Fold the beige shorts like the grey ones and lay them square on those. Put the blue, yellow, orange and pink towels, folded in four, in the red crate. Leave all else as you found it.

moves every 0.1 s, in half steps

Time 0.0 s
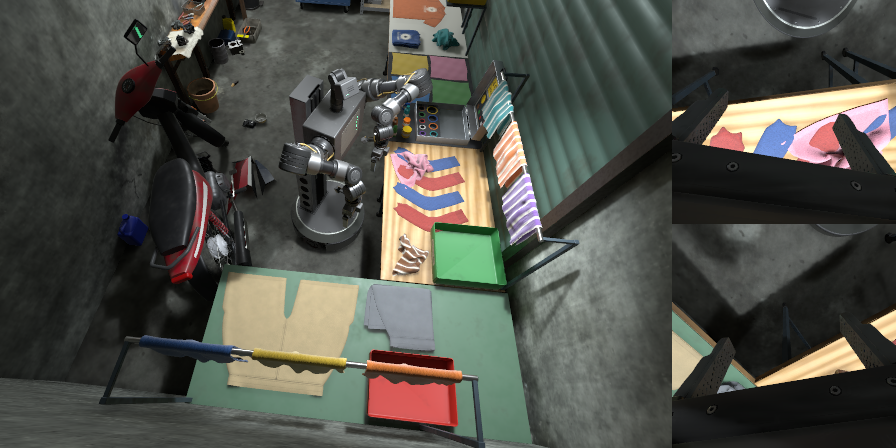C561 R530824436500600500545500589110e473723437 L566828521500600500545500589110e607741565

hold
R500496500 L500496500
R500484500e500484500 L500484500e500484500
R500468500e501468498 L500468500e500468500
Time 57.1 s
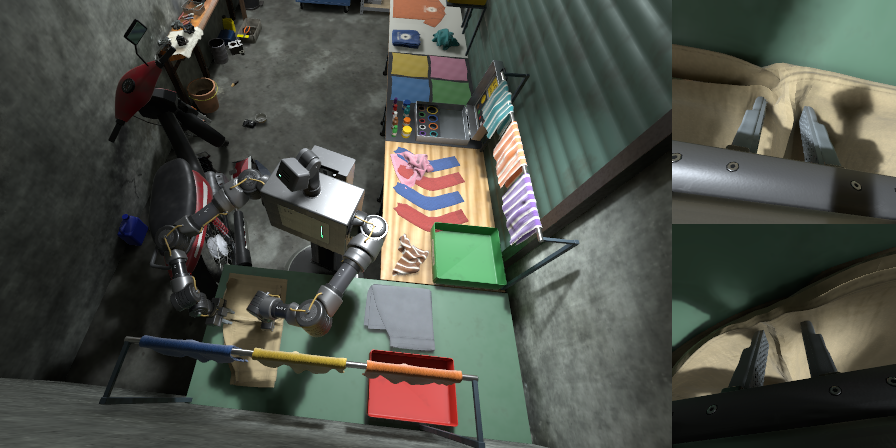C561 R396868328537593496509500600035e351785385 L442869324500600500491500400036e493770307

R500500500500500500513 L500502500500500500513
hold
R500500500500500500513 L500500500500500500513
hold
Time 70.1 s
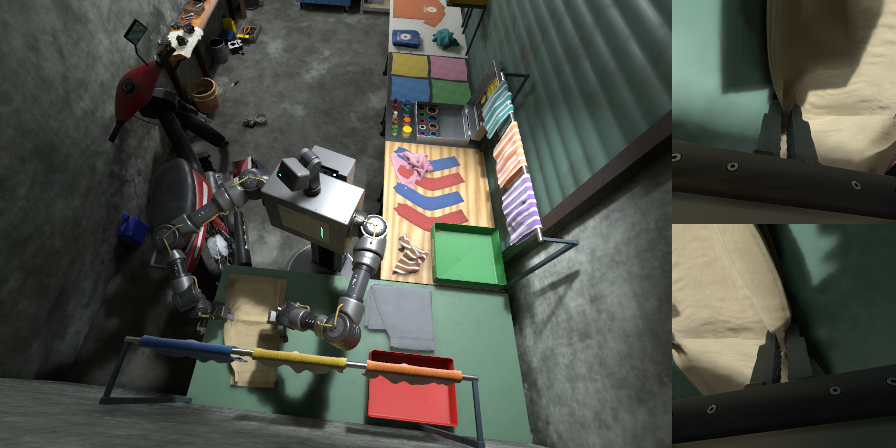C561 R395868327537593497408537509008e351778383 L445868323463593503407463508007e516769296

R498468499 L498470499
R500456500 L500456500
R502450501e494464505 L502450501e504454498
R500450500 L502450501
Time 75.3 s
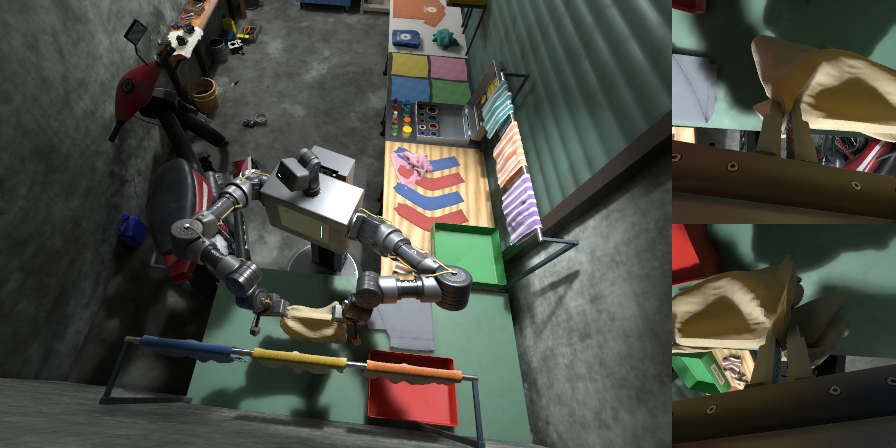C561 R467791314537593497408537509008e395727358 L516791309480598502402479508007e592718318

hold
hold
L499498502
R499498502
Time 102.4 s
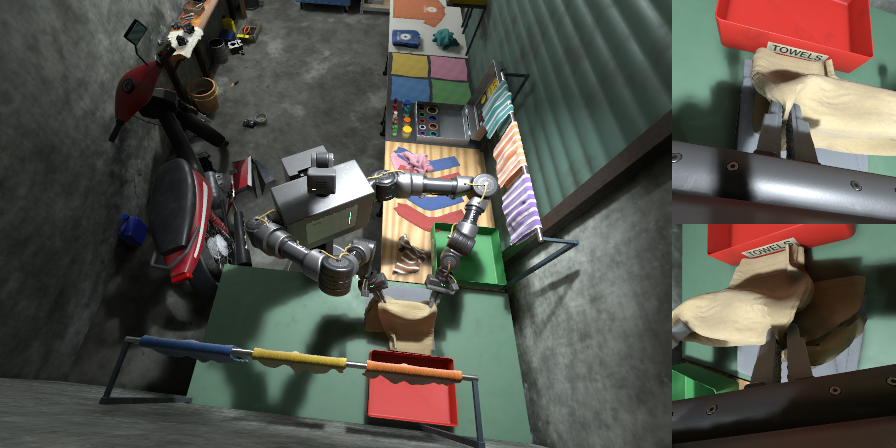C561 R561825335546575452411543483007e510730330 L610825330478571433403489520007e654754429

hold
hold
hold
hold
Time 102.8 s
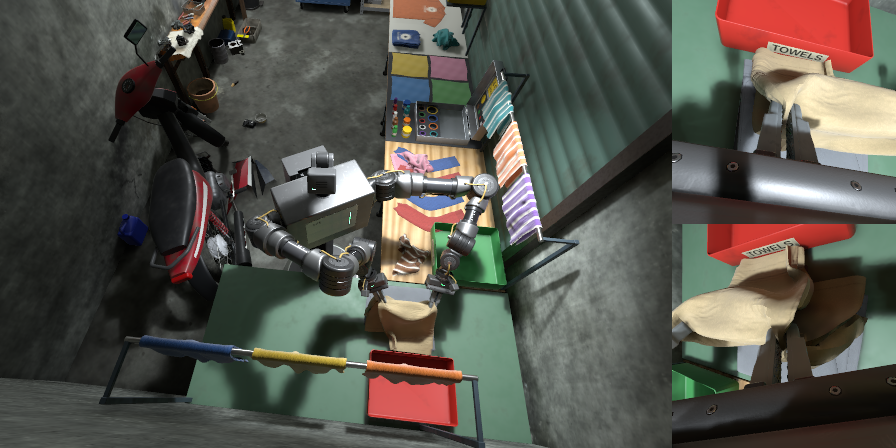C561 R561825335546575452411543483007e510730330 L610825330478571433403489520007e654754429

hold
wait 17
R499504509503500500500 L500504510503500500500
R501510518506500499500 L502510521506500499500
R502516531510500497500 L502516531511500498500
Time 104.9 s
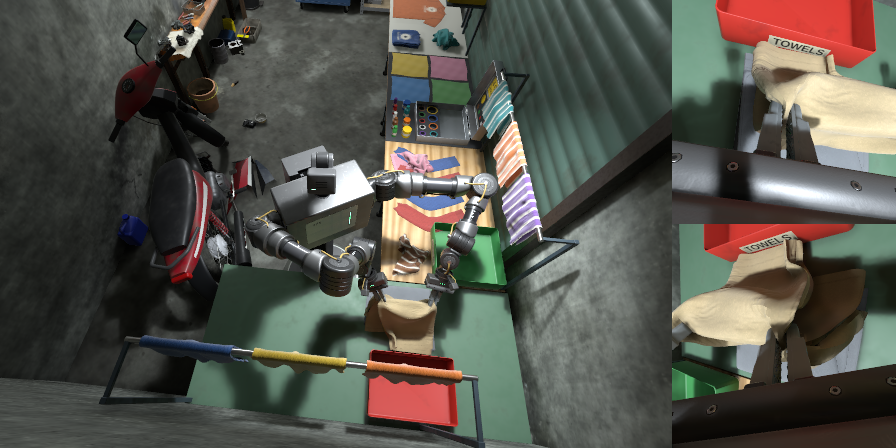C561 R561826337546576454412544484007e511730330 L611826332478572434403489520007e654754430

R503522540511498495500 L503520540514500498500
R503526544514498495500 L504524542515498496500
R504526542514498495500 L504526542515498496500
R502526541514498495500 L503528540514500498500
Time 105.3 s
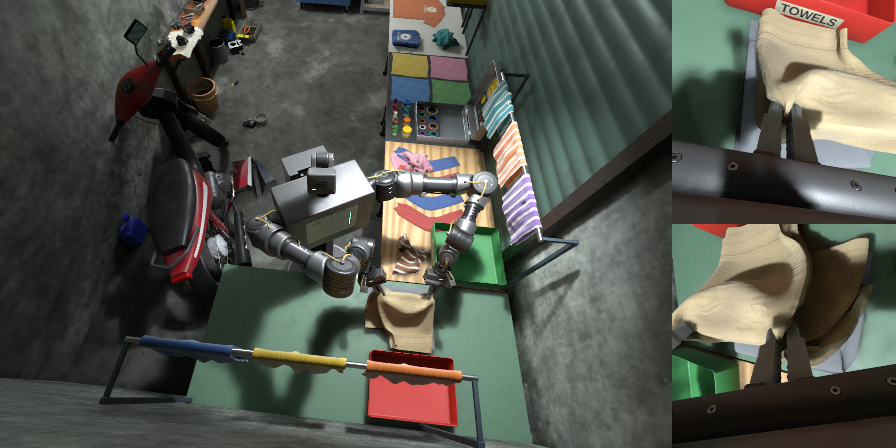C561 R562832346549578462413548488007e513735331 L611832341480580443402489518007e654754432

R503528540512498497500 L503530540514500498500
R503530540511500498500e511540495 L503530540514500498500
R503532537511500498500e510550493 L503530537514500498500e501514506
R503532537511500498500e508560489 L503532537513500499500
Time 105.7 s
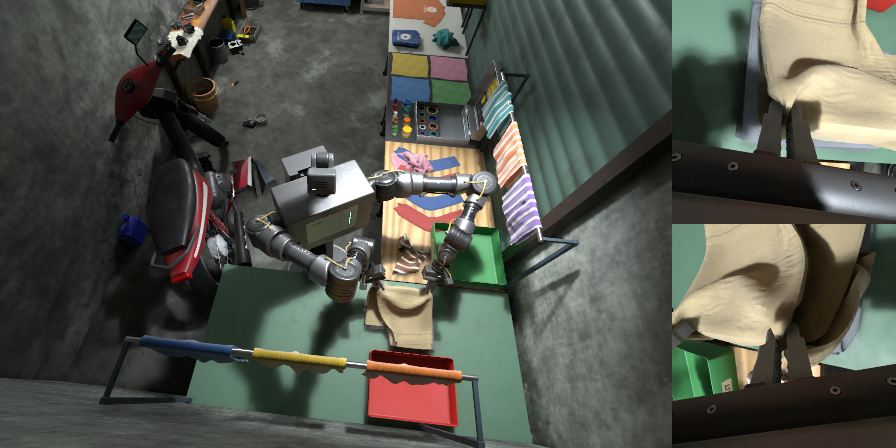C561 R563837353550580468414550491007e515743330 L612837348481585450402488517007e654756433

R502534534510500500500e507564488 L502534534513500499500
R502534534508500499500e508566493 L504534532513500499500
R502536534508500499500e505566494 L502536531514500498500
R500536530508500499500e503568492 L502538531512500497500
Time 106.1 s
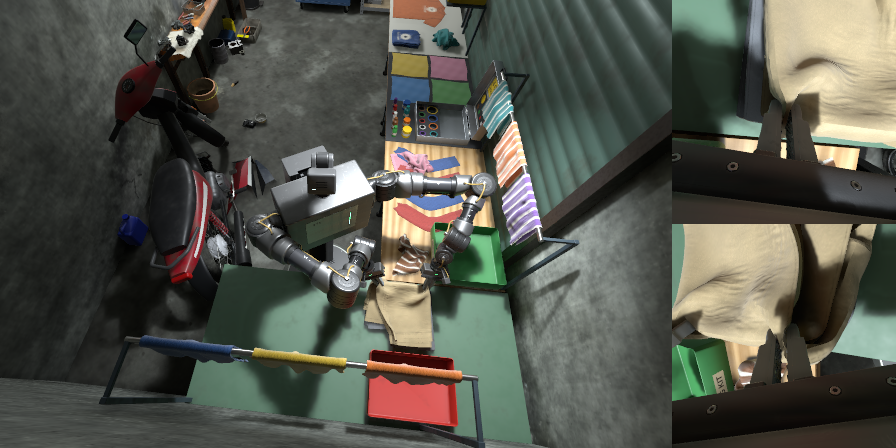C561 R563845360551582473414551494007e517757328 L613845355482589458402487516007e654758433

R500538527506500499500e501570498 L503536527511500498500
R501540526506500499500e498572499 L501538526510500500500e500524497
R502538524e499570502 L502540524510500500500e498528499
R501532518503500500500 L503534520508500499500e501522496
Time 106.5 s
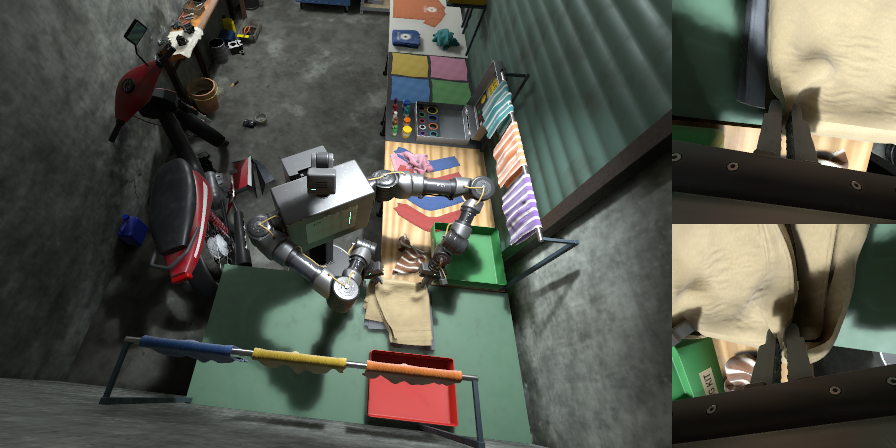C561 R564854366551583476414551496007e517771328 L613854361482592466402487515007e655762433

R501524513503500500500 L501524513507500498500
R499512509 L498512506
hold
R499500502
R500500500
hold
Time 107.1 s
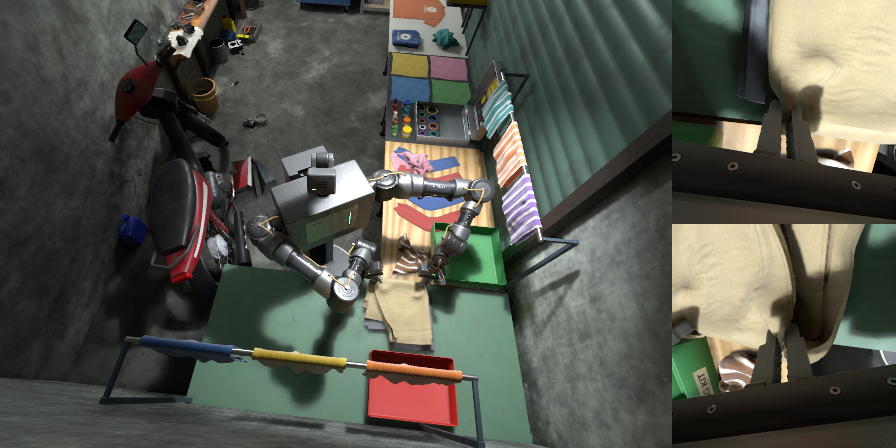C561 R564856367551583477414551497007e517775328 L613856362483593468402487514007e655764431

hold
hold
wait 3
R499486492498500499500 L500486493497500500500
R499472482496500499500e500466493 L499472482494500501500
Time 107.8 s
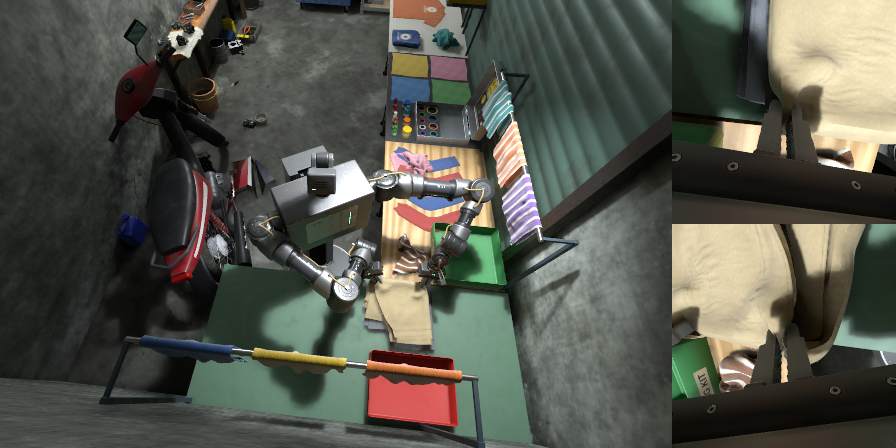C561 R564855366551583477414552497007e517774328 L613855362483593467402487515007e655763432

R498454469493500500500e500432497 L497454470489500502500
R497442460492500501500e500406497 L495442462486500502500
R496436455489500502500e496392502 L497436456483500503500
R496436455489500502500e490398503 L496436455484500501500
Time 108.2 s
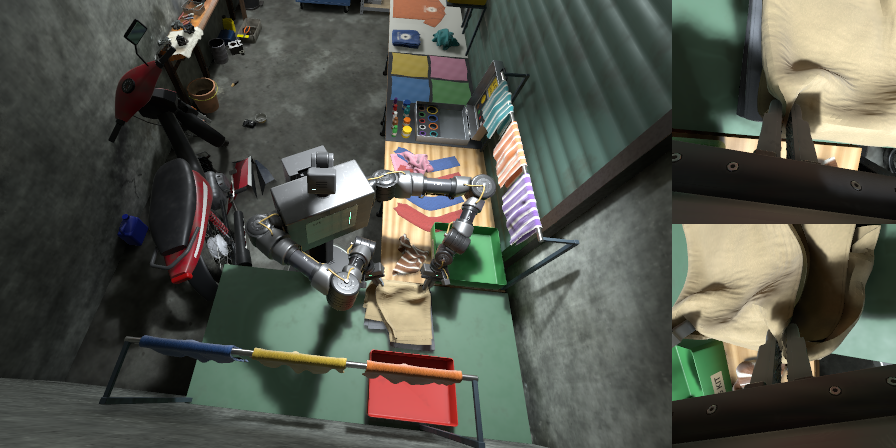C561 R563845359551582472414551494007e516757327 L613845354482589459402487516007e654760433

R496436455489500502500e487402508 L497436453483498500500
R497436453489500502500e480414503 L495436452483500500500
R495438452486502502500e480428503 L497438453483500503500
R496438450485502504500e479436505 L498436452485500504500
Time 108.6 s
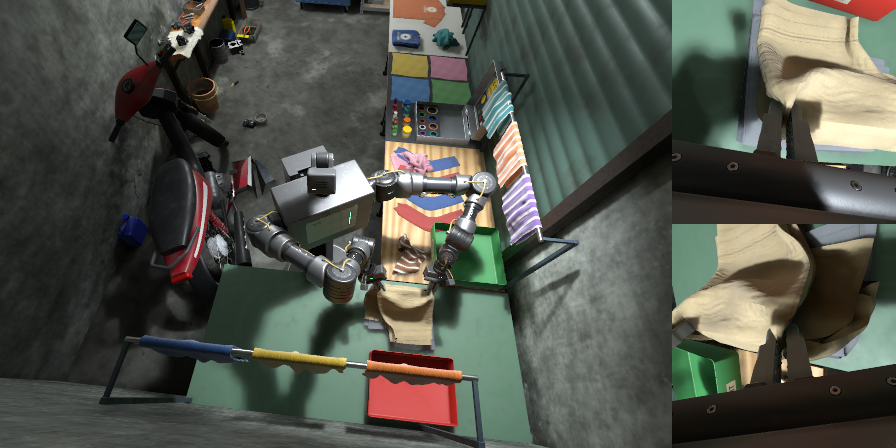C561 R563832349549580465414549489007e513739328 L612832345481584449402488517007e654756432

R498436452482502504500e483424520 L498436452486500502500
R499436450482502504500e481422523 L499434450484500501500
R499436450481502506500e480436517 L499436450484500501500
R499438450481502506500e477450508 L499438450486500502500
